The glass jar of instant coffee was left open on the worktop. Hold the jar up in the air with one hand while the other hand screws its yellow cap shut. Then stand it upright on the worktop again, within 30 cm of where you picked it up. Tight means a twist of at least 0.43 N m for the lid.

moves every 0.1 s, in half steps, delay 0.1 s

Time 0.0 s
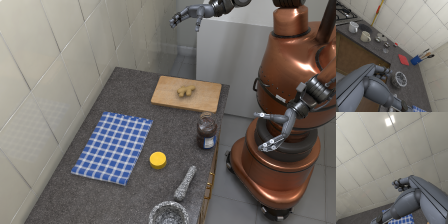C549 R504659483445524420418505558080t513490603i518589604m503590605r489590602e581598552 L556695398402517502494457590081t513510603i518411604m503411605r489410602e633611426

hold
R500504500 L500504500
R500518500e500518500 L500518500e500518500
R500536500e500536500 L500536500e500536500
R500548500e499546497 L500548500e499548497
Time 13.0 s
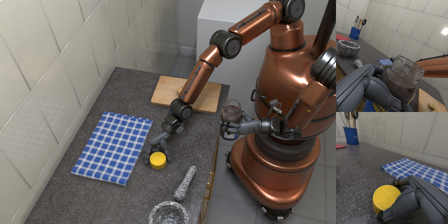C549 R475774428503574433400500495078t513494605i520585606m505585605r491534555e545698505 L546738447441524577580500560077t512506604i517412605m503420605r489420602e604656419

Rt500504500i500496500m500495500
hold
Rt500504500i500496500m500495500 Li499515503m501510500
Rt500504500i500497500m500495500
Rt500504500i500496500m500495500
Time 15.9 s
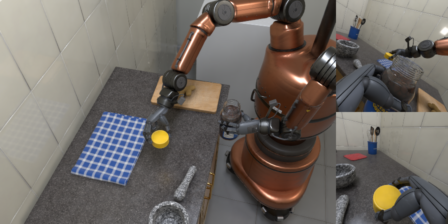C549 R479736431521578441407498464060t513502605i520575605m505575605r491536548e537670525 L544738449443524579581500559077t512506604i517412605m503420606r489421602e603657420

R547410536504464501500 L455498536504510501500
R561422547505466504500e498454577 L452498537502510501500
R571436552503468503500e504454579 L453498535501510503500
R580452559504470501500e510456579 L453496535501510503500
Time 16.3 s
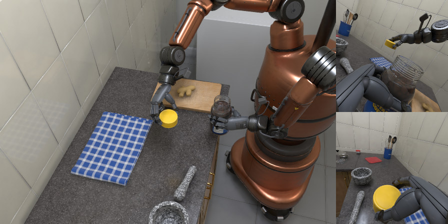C549 R491718440533580451419498442060t513502605i520575605m505575606r491536548e537660541 L534738456449522583585500553077t512506604i517412605m503420606r489421602e597659424

R585466563504472499500 L455496534502510501500
R586472565504472501500 L459498529502510501500
R581480562504474501500 L467498523502508501500
R575492555504480499500 L477496520501504503500
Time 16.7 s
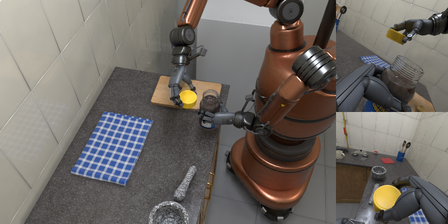C549 R508711453541582461433498426060t513502605i520575605m505575606r491536548e541651557 L525738463455520587589500546077t512506604i517412605m503420606r489421602e593662427

R563502545503486499500 L486496512499502502500e487504513
R549510537501490498500
R536512526501494498500
R526510519500496500500
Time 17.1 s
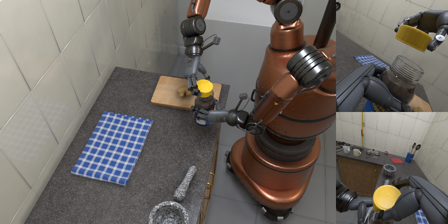C549 R520711462545583466440499420060t513502605i520575605m505575606r491536548e543648564 L522738465456519588590501544077t512506604i517412605m503420606r489421602e592662429

R517506512
Lt504470502i500514503
R502500501
hold
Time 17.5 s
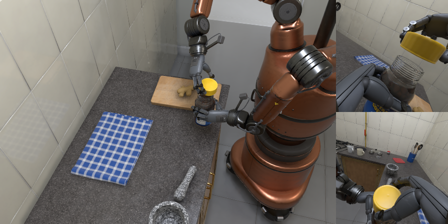C549 R524713465545583467441499419060t513502605i520575605m505575606r491536548e544648567 L522738465456520588590501544077t512506604i517412605m503420606r489421602e592662429

hold
Rt501506500i499497500 L502498501
hold
hold
hold
